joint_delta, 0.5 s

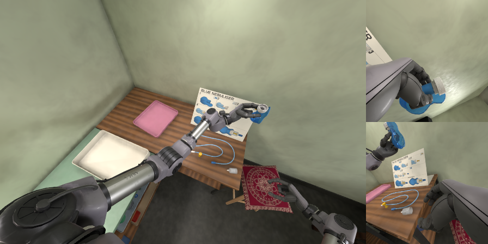R joints 28 25 59 84 -78 -17, 556 -283 124, -23 79 -57, 96 29 0, 41, tips 15 19 124, 23 75 125, 5 75 125, -11 40 66, -27 37 60. L joints 45 -7 51 106 -36 -1, 752 -25 379, 18 -91 37, -98 -20 -1, 22, tips 9 -25 124, 22 -62 125, 5 -63 124, -12 -44 56, -28 -40 51. Torso joints 549. Base. Head 37 56. Camera 217 43 851, 45 34 -83, 60 -80 0

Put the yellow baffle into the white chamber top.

R500501500501499500501t500500500i500500500m500500500r500500500l500499500 L500499500500500499485t504480494i499510497m500509496r500500500l500501501 B496654501
